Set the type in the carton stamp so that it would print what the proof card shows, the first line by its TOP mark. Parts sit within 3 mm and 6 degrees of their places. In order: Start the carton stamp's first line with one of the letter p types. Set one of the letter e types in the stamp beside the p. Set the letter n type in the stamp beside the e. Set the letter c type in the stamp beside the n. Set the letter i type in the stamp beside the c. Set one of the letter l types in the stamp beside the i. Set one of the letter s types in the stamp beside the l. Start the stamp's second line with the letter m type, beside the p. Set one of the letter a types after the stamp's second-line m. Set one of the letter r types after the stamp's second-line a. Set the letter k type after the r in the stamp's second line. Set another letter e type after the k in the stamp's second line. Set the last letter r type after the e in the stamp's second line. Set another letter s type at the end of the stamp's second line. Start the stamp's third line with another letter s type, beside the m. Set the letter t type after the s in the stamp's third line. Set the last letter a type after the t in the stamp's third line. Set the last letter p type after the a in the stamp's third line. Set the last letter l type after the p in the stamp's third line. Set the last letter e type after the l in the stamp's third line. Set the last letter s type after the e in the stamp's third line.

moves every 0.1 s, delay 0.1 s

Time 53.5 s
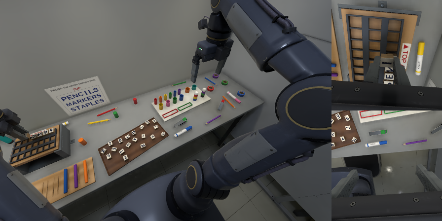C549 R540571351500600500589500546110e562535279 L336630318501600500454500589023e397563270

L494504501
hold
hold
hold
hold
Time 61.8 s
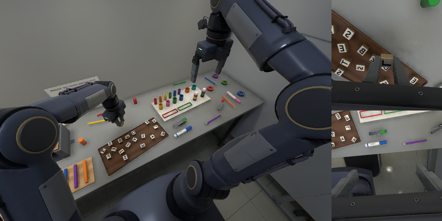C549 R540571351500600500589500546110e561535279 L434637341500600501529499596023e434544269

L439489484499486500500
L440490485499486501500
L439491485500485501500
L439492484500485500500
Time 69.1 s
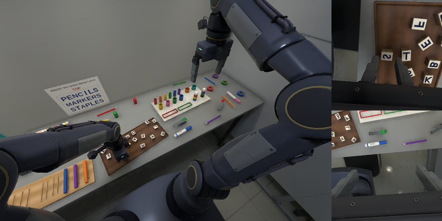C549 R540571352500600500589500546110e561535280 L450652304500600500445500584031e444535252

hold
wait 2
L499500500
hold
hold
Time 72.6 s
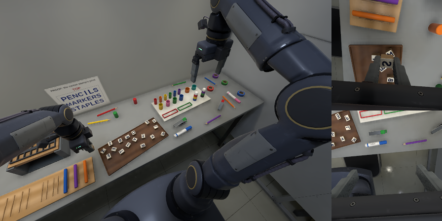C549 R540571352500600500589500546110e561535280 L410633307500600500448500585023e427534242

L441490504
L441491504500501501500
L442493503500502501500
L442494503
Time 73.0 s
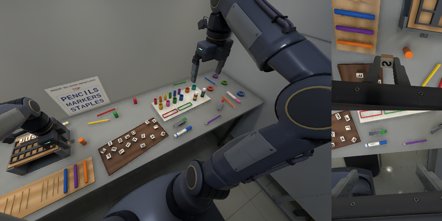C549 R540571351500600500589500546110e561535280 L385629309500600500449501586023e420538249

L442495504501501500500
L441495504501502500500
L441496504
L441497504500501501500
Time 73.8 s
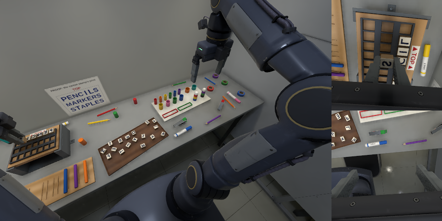C549 R540571351500600500589500546110e562535279 L334627312501600499453501588023e395563267

L473506502
L485507501
L494504500
hold
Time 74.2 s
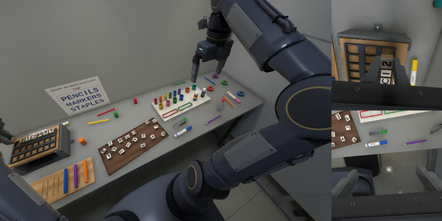C549 R540571351500600500589500546110e562535279 L324631313500600500453500588023e389572269

L501499499
hold
L501500499
L501506499
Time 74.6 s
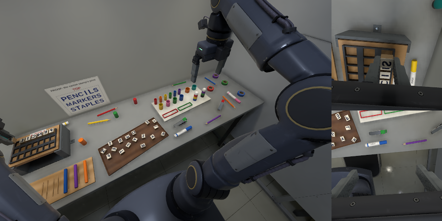C549 R540571351500600500589500546110e562535279 L324631313500600500453500588023e389572269

L501512499
L501513500
L501512500
L501511499
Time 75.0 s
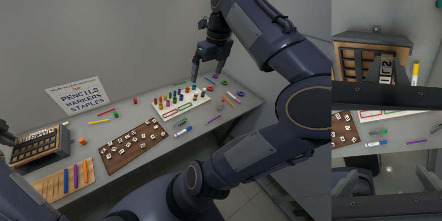C549 R540571351500600500589500546110e562535279 L324636313500600500453500588023e389572270

L501512499
L501510499
L501507499
L501503499
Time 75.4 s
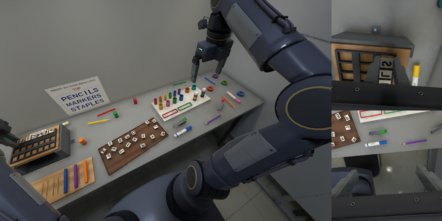C549 R540571351500600500589500546110e561535280 L323638313499600501453499588023e389572270

L501500499
L501499499
hold
hold
hold
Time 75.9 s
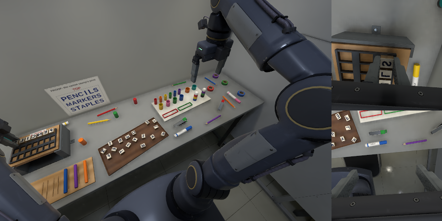C549 R540571351500600500589500546110e562535279 L324638313500600500453500588023e389572270

hold
L502499499
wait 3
L502499499500500500510
L502499499500500500508
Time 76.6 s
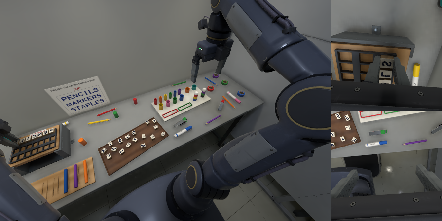C549 R540571351500600500589500546110e562535279 L324638313500600500453500588023e389571269

hold
hold
hold
hold
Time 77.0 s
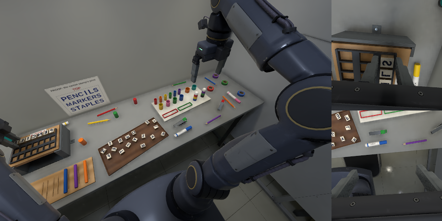C549 R540571351500600500589500546110e562535279 L324638313500600500453500588031e389571269

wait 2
L500492499500501500500
L503484499
L518479499500503500500
L536478499500507500500
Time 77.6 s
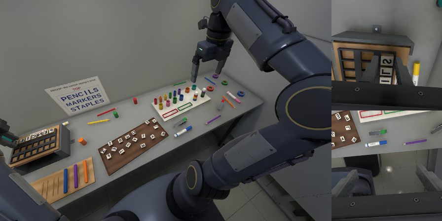C549 R540571351500600500589500546110e562535279 L325634313500600500454500589031e392568268

L552482499500511500500
L561490498500513500500
L564496499500515500500
L564500498499517500500
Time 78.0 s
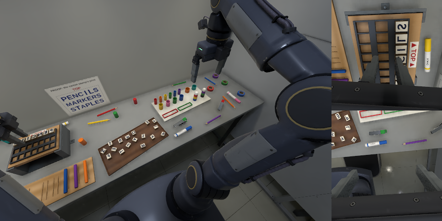C549 R540571351500600500589500546110e561535279 L348628313499600501470499595031e407549260

L565503498499517499500
L565505498500517499500
L563508498500517500500
L563510498500517500500
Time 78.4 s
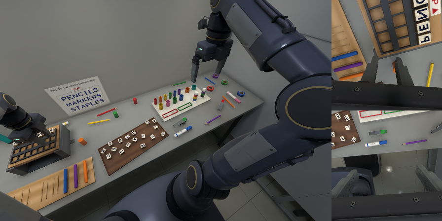C549 R540571351500600500589500546110e561535280 L375630313499600500495500600031e417540251

L563513498499517499500
L561516498499516499500
L560521498500516499500
L557526498500516499500
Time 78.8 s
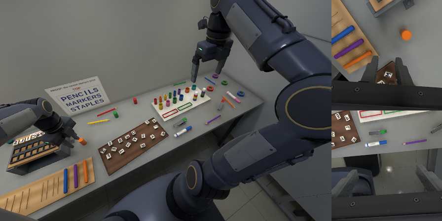C549 R540571351500600500589500546110e561535280 L402636312500600500520500598031e423537248

L545529499500513500500
L534531499500509500500
L519526499500505499500
L507517499500503499500
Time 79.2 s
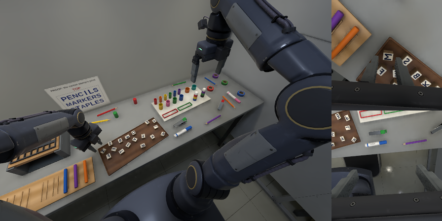C549 R540571351500600500589500546110e561535280 L419649312499600499536501593031e426538255

L501508499
hold
hold
hold
hold
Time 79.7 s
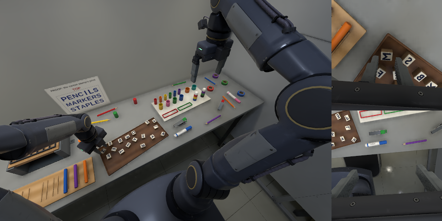C549 R540571351500600500589500546110e561535280 L420652312500600500538500592031e426539256

hold
L499500499
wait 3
L500507499
L499514499
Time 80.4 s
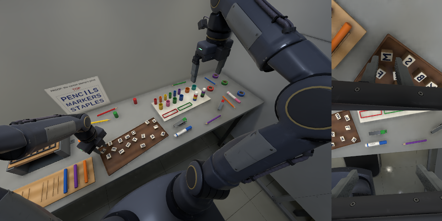C549 R540571351500600500589500546110e561535280 L420652312500600500538500592031e426539257

L499514499
L500510499
hold
L500501499
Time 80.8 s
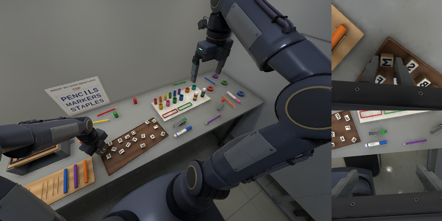C549 R540571351500600500589500546110e561535280 L420658312500600499538500592031e425541260

hold
hold
L500500499501500500469
hold
L500499499
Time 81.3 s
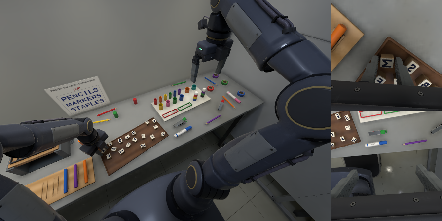C549 R540571351500600500589500546110e561535280 L420658312500600500538500592031e425541260

hold
hold
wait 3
L500495499
L500489499
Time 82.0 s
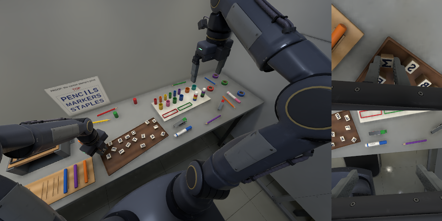C549 R540571351500600500589500546110e561535280 L420658312500600500538500592023e425541259

L499480499
L497473499500503500500
L490469500500510500500
L482469502500517500500
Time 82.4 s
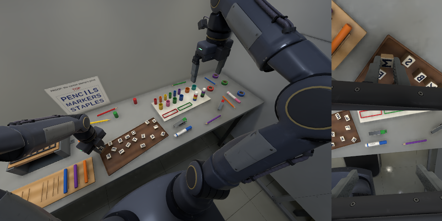C549 R540571351500600500589500546110e561535280 L419649312500600500542500591023e424538252

L474472503500526500500
L469476504500534501500
L466480504500540501500
L465483505500544500500
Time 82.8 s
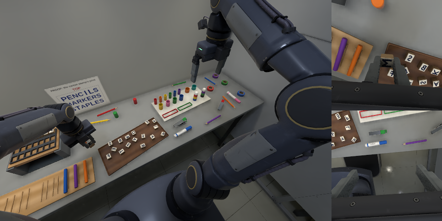C549 R540571351500600500589500546110e561535280 L407637314500600500575500566023e419538247

L464485505500544500500
L463487505500544501500
L463489504500545501500
L462490505500545500500
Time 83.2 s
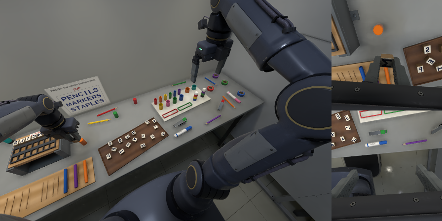C549 R540571351500600500589500546110e561535280 L392631316500600500600500507023e412541248

L462492505500545500500
L463494505500544501500
L462495505500544501500
L462497505500541500500
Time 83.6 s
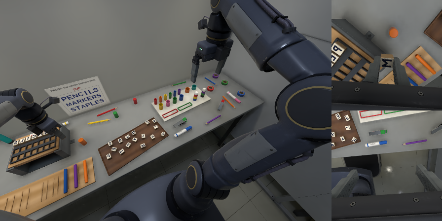C549 R540571351500600500589500546110e561535280 L375628319500600500583500444023e404547251

L466501504501533500500
L472504503501525501500
L482506502500516501500
L492506501500508500500
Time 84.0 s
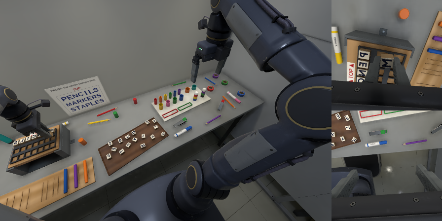C549 R540571351500600500589500546110e562535279 L362629321500600500551500414023e398552254

L498503500
hold
hold
hold
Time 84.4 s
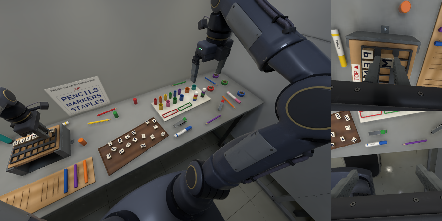C549 R540571351500600500589500546110e561535279 L360631321500600500547500412023e397553254

L500500499
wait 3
L501507500
L501513500
L500515499
L500511499
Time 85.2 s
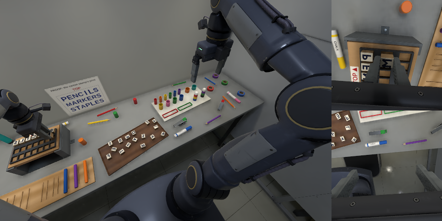C549 R540571351500600500589500546110e561535279 L361635321500600500547500412023e396554255

L501512499
L501512499
L501511499
L500508499
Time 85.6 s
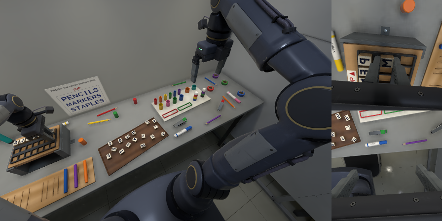C549 R540571351500600500589500546110e561535280 L360638321500600500547500412023e395555256

L500504499
L501501499
L501500499
hold
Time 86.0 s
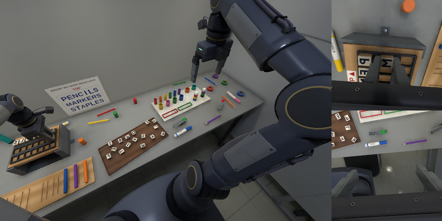C549 R540571351500600500589500546110e561535280 L360638321500600500547500412023e396554256

hold
L501500499500500500510
L501500499500500500508
hold
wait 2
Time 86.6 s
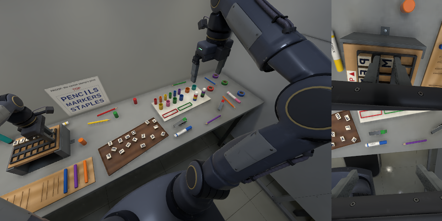C549 R540571351500600500589500546110e561535280 L361638321500600500547500412031e396554255

hold
hold
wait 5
L500492499
L503485500
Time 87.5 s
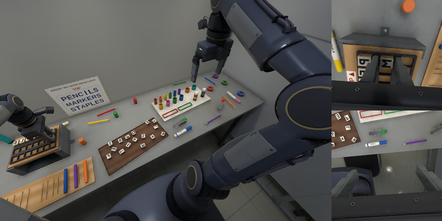C549 R540571351500600500589500546110e562535279 L361637321500600500547500412031e396554255

L519483501
L537485503
L551489504500499500500
L559493505
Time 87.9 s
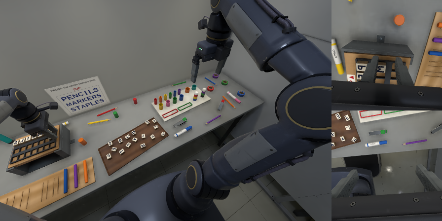C549 R540571351500600500589500546110e561535280 L374631323500600500548500412031e402549253

L562497505500498500500
L562500504
L562501505500498500500e520490503
L562502505500498499500e520492506
